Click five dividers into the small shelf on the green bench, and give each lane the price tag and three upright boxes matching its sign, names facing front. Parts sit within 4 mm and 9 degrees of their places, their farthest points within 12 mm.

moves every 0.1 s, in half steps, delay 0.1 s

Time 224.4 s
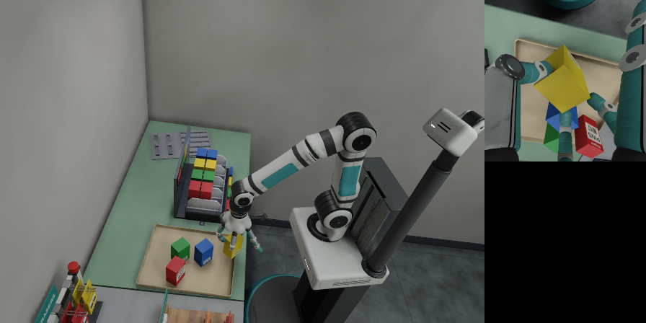C540 R528766453500600501436501423060t500461647i603467638m523530647r478531647l398466637e605638463

R506500507499420498500i505498496
R506500507500422500500l498500499
R508500506500422500500
R506500507500420500500
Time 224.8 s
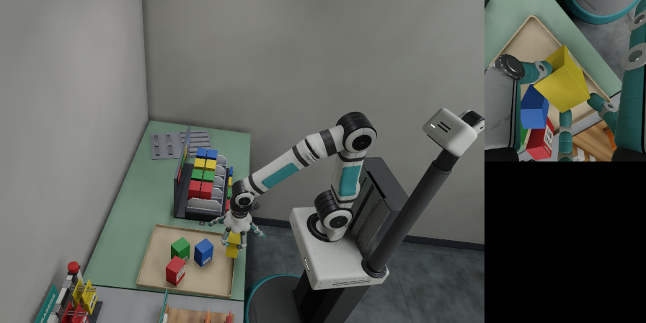C540 R529767454501600501489501401060t500461647i605466636m523531646r478531647l397466637e605638463

R504500507498420501500m499497499r502497499l501500500
R504500507498420501500l501500501
R504500507500422500500i499500500l501500501
R504504505500428500500
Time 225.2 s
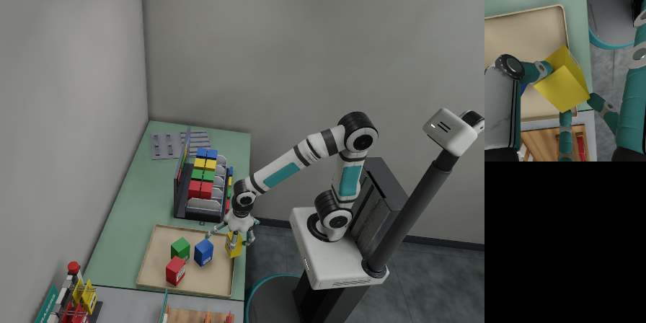C540 R530767455500600500546500411060t500461647i607465634m523530646r478531647l397466637e606638463

R503504503500442500500
R501504502500458500500t500505498i496502503r501497499
R501502502500478500500
hold
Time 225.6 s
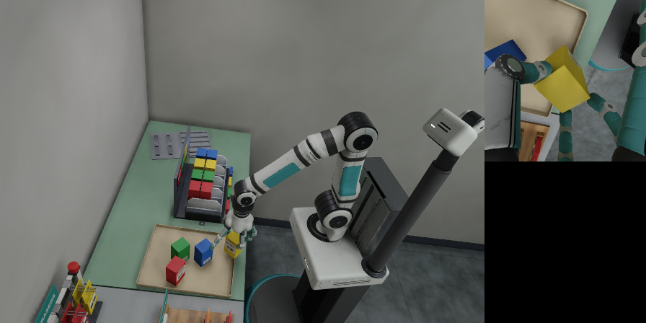C540 R530768455500600501579500439060t500461647i606465635m523530646r478531647l397467638e606638463

hold
R501496502500518500500
R501496502500536500500
R501494502500554500500t500504499m498498499
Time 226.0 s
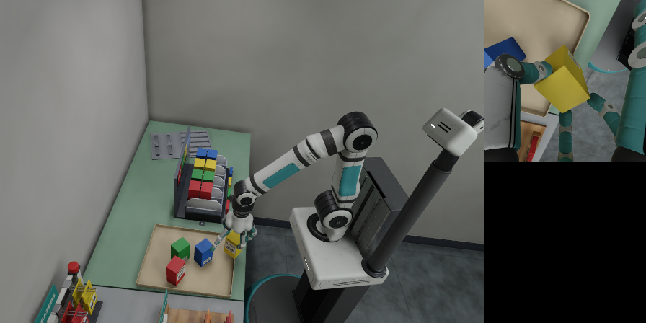C540 R530768455500600501578500438060t500462646i602467638m523530646r478531647l397467638e606638463

R501494502499568502500
R501494502499576502500
R502496501500578500500
R501498502500578500500
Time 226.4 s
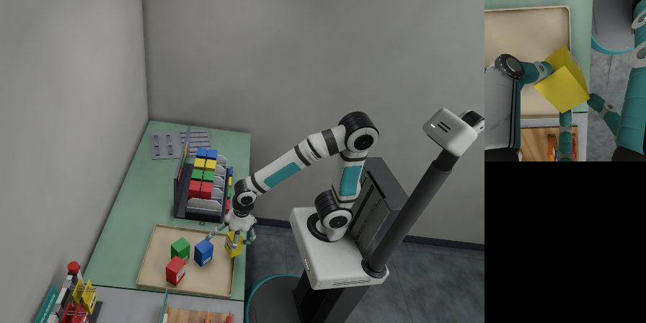C540 R530767455499600500535500406060t500461646i602467638m522531646r478531647l397466638e607638464

R501498502500578500500
R501498502500578500500
R498498501500578500500
R498498501500578500500
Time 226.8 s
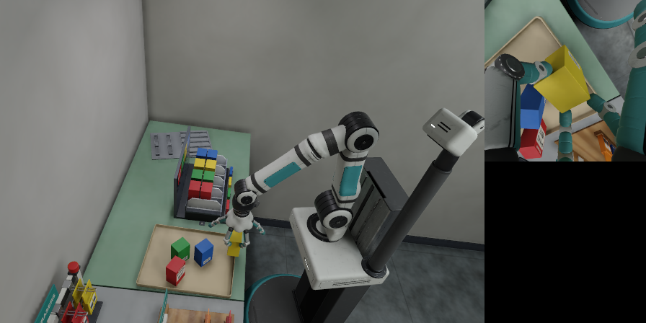C540 R530767455500600501479501402060t500461646i602467638m522531646r478531647l397466638e607638464

R500498500500578500500
R500498500498578501500
R500498500498578501500
R500500500500578500500
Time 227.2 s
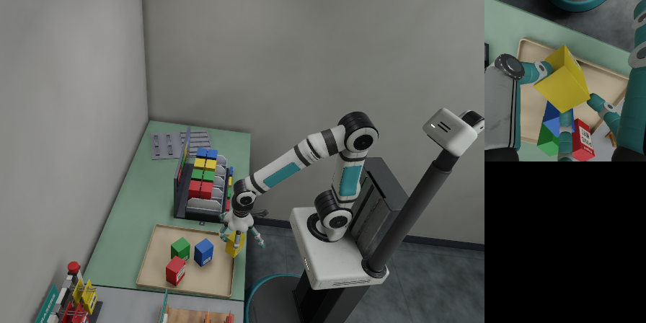C540 R529767455500600501434500425060t500461646i602467638m522531646r478531647l397466638e606638463

R502500499500578500500
R502500499500578500500
R501500502500578500500
R501502502500578500500
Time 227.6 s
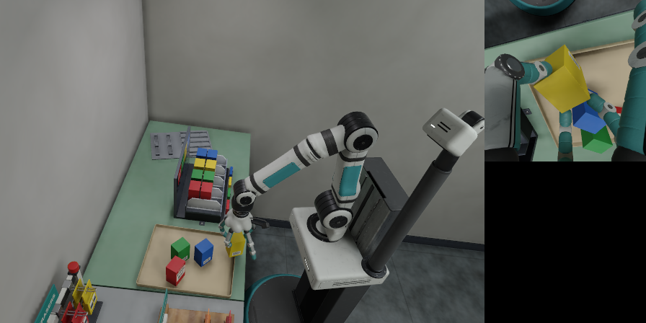C540 R529767454500600500404500473060t500461646i602467638m522531646r478531647l397466638e606638463

R501502502500578500500
R502502501500576500500
R500502500501572502500
R501502502501558502500
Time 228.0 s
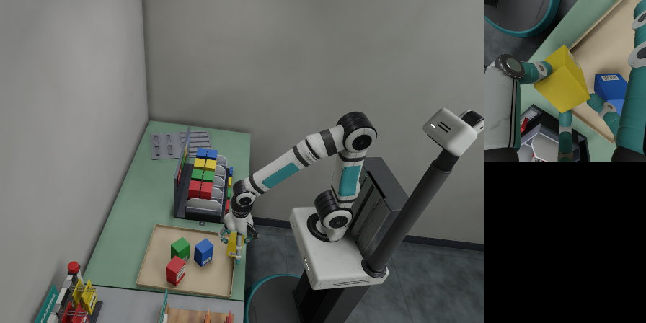C540 R529768454501600501404501529060t500461646i602467638m522531646r478531647l397466638e605638463

R501500502498540501500
R502500501498522501500
hold
hold
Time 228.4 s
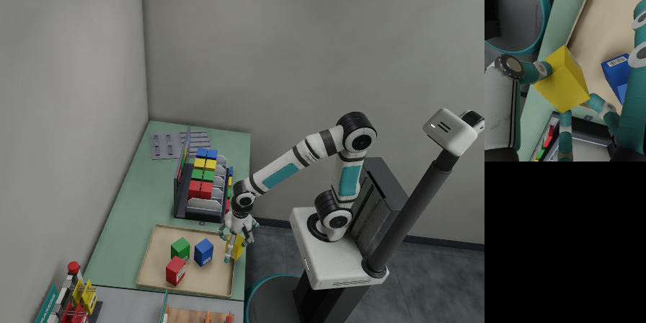C540 R529768454500600500418500558060t500461646i602467638m522531646r478531647l397466638e605638463

hold
R501496502500482500500
R502494501500464500500
R502492501500446500500
